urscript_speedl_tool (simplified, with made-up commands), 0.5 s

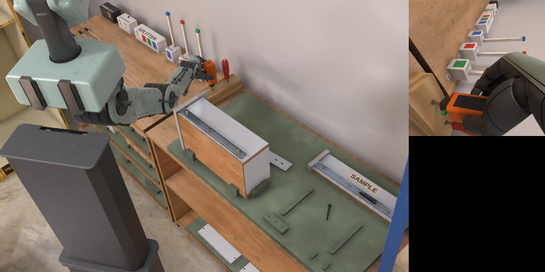R -157 1321 1667, 59 70 40, -56 0 83, 35, tips 21 29 148, 27 83 150, 6 83 149, -16 83 146. Base. Camera 2252, -9 71 69, 99 13 0

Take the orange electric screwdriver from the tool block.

speedl(in_tool([-0.034, 0.000, -0.034, 0.00, 0.00, 0.00]), a=5)
rq_move(210)
set_thumb([0.000, 0.002, -0.001])
set_index([0.000, -0.002, -0.001])
set_middle([0.000, -0.002, -0.001])
set_ring([0.000, 0.000, 0.000])
set_base([0.000, 0.000, 0.000])
